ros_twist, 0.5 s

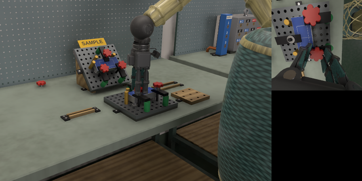R 522 131 107, 0 0 -100, -91 41 0, 40. Base. Camera -259 804 489, 71 -60 -36, -63 -77 3

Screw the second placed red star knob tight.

twist: {linear: {x: 0.000, y: 0.000, z: 0.000}, angular: {x: 0.00, y: 0.00, z: -0.03}}
gripper: {position: 0.053}
cmd_vel: {linear: {x: 0.000, y: 0.000}, angular: {z: 0.000}}
